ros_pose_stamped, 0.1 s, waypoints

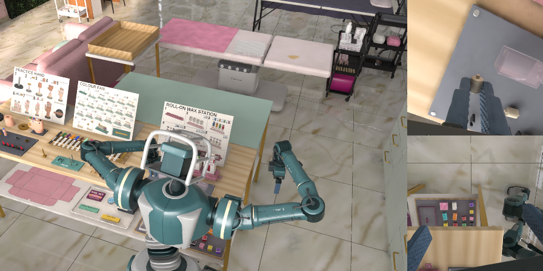R 377 -359 241, 0 -2 -100, -97 -23 0, 110. L 394 282 48, 0 0 -100, 20 -98 0, 13. Base. Camera -857 -374 1466, 74 23 -63, 32 -95 4
right_pose: {position: {x: 0.3768, y: -0.3587, z: 0.2413}, orientation: {x: 0.784, y: -0.621, z: 0.005, w: 0.006}}
right_gripper: {position: 0.1100}
left_pose: {position: {x: 0.3939, y: 0.2817, z: 0.0476}, orientation: {x: 0.995, y: 0.102, z: -0.002, w: 0.000}}
left_gripper: {position: 0.0133}
base: {forward: 0.0000, left: 0.0000, turn_left: 0.000}

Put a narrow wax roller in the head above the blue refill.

right_pose: {position: {x: 0.3766, y: -0.3584, z: 0.2414}, orientation: {x: 0.787, y: -0.617, z: 0.005, w: 0.003}}
left_pose: {position: {x: 0.4081, y: 0.2797, z: 0.0996}, orientation: {x: 0.987, y: 0.163, z: -0.004, w: 0.010}}
left_gripper: {position: 0.0113}
